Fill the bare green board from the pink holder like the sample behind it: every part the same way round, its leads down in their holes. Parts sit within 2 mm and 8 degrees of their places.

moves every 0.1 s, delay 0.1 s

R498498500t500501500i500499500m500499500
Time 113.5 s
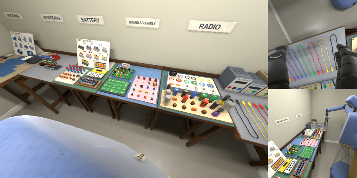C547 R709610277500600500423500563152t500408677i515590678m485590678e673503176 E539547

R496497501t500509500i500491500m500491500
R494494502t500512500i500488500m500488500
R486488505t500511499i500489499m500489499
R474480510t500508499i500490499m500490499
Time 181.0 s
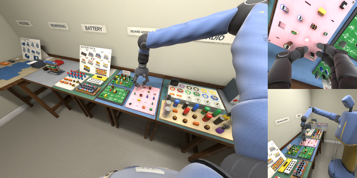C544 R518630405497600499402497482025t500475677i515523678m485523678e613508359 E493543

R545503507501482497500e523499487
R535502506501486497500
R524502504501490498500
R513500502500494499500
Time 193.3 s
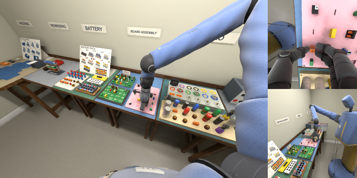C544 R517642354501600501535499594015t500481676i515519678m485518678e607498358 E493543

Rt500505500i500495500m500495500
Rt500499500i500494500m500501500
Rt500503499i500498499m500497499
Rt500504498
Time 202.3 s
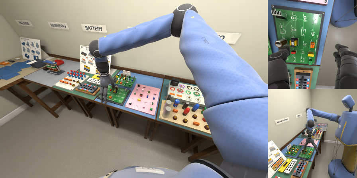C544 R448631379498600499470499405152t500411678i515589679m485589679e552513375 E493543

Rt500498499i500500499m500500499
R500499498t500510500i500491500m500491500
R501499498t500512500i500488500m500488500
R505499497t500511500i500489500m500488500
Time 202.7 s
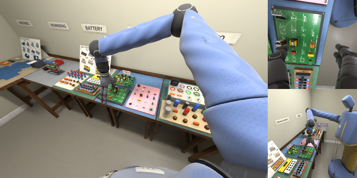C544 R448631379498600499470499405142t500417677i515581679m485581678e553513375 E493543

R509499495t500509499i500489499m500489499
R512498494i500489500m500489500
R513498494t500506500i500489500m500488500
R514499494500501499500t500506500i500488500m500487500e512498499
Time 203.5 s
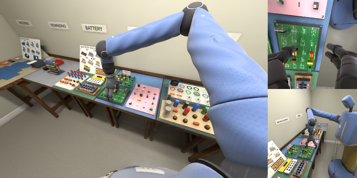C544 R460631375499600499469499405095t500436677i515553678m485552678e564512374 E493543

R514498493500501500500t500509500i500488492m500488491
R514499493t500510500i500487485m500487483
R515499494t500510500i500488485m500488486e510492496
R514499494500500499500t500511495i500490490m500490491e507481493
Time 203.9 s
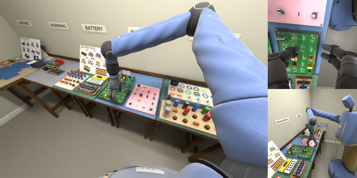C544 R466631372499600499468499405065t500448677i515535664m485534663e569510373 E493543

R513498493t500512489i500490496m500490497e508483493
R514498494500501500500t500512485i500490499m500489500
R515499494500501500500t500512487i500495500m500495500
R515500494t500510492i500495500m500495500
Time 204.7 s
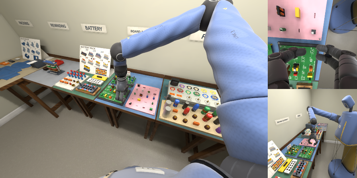C544 R479632367499600500466500406026t500472659i515521660m485521660e580507370 E493543

R514509494t500503499i500499499m500499499e513506500
R514509494t500504500i500499500m500500501e511504499
R514509494t500501500m500499500
R513508494500501499500t500501500i500499500m500499500
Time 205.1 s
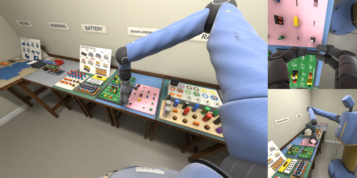C544 R486637365500600500466500406022t500476658i515520660m485521660e585509370 E493543

R511508494t500501500
R508506495t500502500i500501500m500501500
R506505497m500501500
R503503498
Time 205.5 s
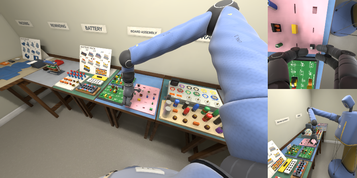C544 R490640364500600500466500406021t500477658i515520660m485521660e588511370 E493543

R501502498
hold
hold
R499499499
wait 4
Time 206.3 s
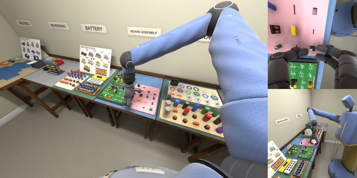C544 R490641363500600500466500406021t500478658i515521660m485521660e588512370 E493543

R499503499
R499507500501501500500
R499511500
R499511499
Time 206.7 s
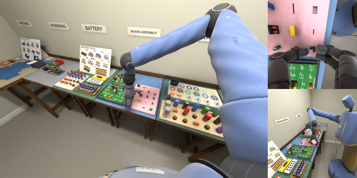C544 R490644364500600500465500406021t500478658i515521660m485521660e588514371 E493543

R499508498
R499503499
hold
hold
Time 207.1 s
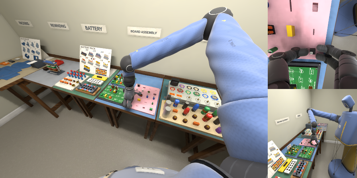C544 R490647364500600500465500406021t500478658i515521660m485521660e587516372 E493543

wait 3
Rt500505500i500495500m500495500
hold
Ri500495500m500495500
Rt500503500i500495500m500495500
Rt500498500i500501500m500495500
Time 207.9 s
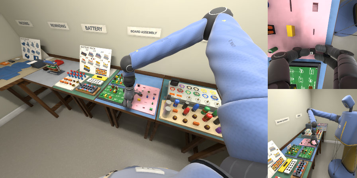C544 R490647364500600500465500406012t500482659i515517660m485516660e587516372 E493543

Rt500499499i500499499m500500499
Rt500500499m500501499
Rt500502500i500498500m500501500
R499497499t500502500
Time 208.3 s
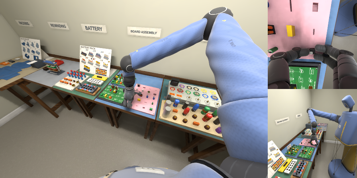C544 R490647364500600500465500406013t500481658i515516660m485515660e587516372 E493543

R499495499i500499500m500499500
R497491501
R494485504
R483477514e491486498
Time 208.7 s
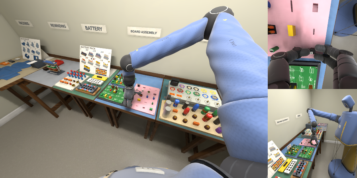C544 R490644364500600500465500406012t500481659i515516660m485515660e587514371 E493543

R469470527e478481499
R458472537e467485502
R452480544e459494505
R451490546500500500500e454500506
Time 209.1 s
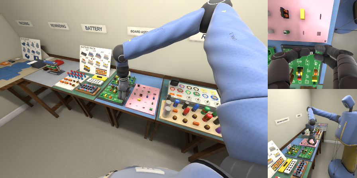C544 R476633378500600500465500406012t500481659i515516660m485515660e573507372 E493543

R450496547
R449499546
R451500545
R455499542501499500500e449509501
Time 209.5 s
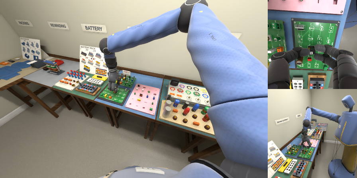C544 R454632398500600499465499406012t500481659i515516660m485515660e550510374 E493543

R461499535e453508499
R469504527e463510499
R480512518e474515501
R489519510e486517502
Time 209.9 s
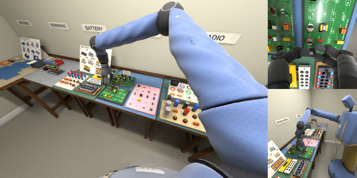C544 R439633413501600498466499406012t500481659i515516660m485515660e534514373 E493543

R496524504e493519504
R499521501e497516504
R499512500
R499506498
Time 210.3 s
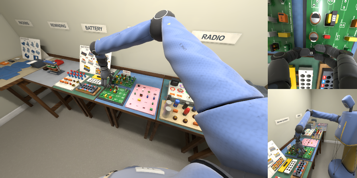C544 R437642415501600499466499406012t500481659i515516660m485515660e531519374 E493543

hold
hold
hold
hold
hold
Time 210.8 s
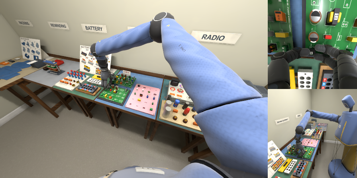C544 R437643415500600499466499406012t500481659i515516660m485515660e531520375 E493543

R499500499500506500500
R499501499500511499500
R500503500500508499500
R499504499
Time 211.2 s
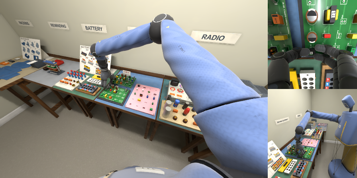C544 R437644415501600499456500410012t500481659i515516660m485515660e531522375 E493543

R499504499
R499503498
hold
hold
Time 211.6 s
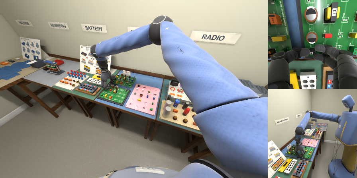C544 R437646415501600499456500410011t500482659i515516660m485515660e531523375 E493543

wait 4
Rt500501500i500499500
Rt500498500i500502500m500502500
Rt500497500i500503500m500503500
Rt500495500i500505500m500505500
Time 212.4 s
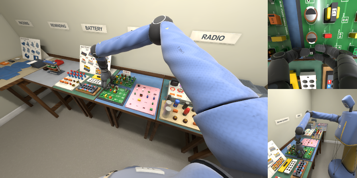C544 R437646415501600499456500410013t500481659i515517660m485516660e531523375 E493543

Rt500492500i500508500m500509500
Rt500491500i500507500
Rt500492500
Rt500495501
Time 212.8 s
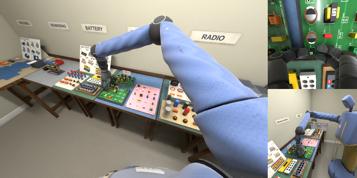C544 R437646415501600499456500410029t500472658i515524660m485524660e531523375 E493543

Rt500500501
R500496499t500502500
R500490499
R499483499t500502500
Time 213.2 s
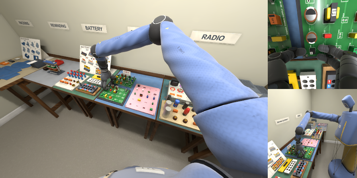C544 R437645415501600499456500410032t500471659i515525660m485525660e531522375 E493543

R499476500t500502500
R499475500
R499480499
R499488498
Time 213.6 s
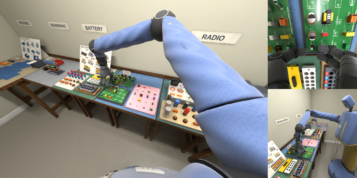C544 R437636415501600499456500410030t500473659i515525660m485525660e532517374 E493543

R499494499
hold
hold
hold
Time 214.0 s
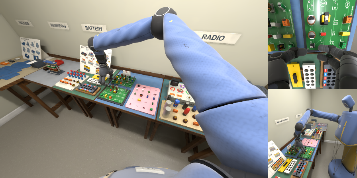C544 R437634415501600499456500410030t500473659i515525660m485525660e532516374 E493543

Rt500498503i500503503m500503503
Rt500488511i500516513m500517513
Rt500460520i500540519m500540519
Rt500447516i500549515m500550515
Rt500452505i500542505m500542505
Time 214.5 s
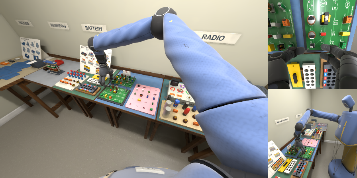C544 R437634415501600499456500410083t500447676i515553678m485553677e532516374 E493543

Rt500473498m500523500
Rt500488497i500515498m500514498
hold
hold
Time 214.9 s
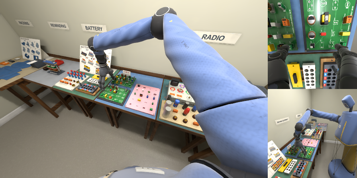C544 R437634415501600499456500410152t500409677i515588679m485588679e532516374 E493543

R502498499t500508500i500490500m500491500e500499499
R505498500t500512500i500488500m500488500
R512496500500499500500t500512500i500490499m500489500
R519496499t500509499i500491499m500490499
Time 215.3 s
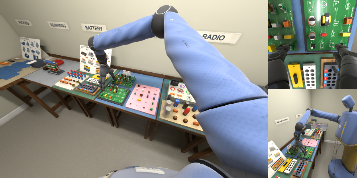C544 R439633415501600499456500410139t500419677i515580679m485579679e535514374 E493543

R524495499500499500500t500506499i500490499m500489499
R527494500t500505500i500489500m500489500
R527494500500499500500t500506500i500489500m500488500
R527493500500499500500t500507500i500488500m500488500
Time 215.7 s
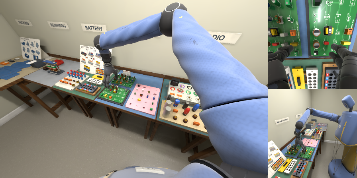C544 R450631415501600499457500410118t500427677i515568678m485567678e546512374 E493543

R527493500500499500500t500508500i500488500m500488500e525493499
R527494500t500508500i500488500m500488500
R527495500500499500500t500509500i500488500m500488500
R527496501t500509500i500488500m500488500
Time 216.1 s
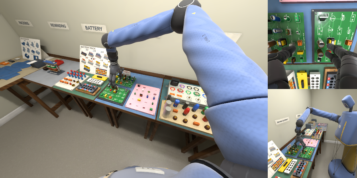C544 R462629416500600500459500409094t500436677i515553678m485552678e558509373 E493543

R527496500500499499500t500509500i500488500m500488500
R527497500500498499500t500509500i500488500m500488500
R527498500t500510500i500488500m500488500
R527499500t500512500i500488500m500488500e522499497
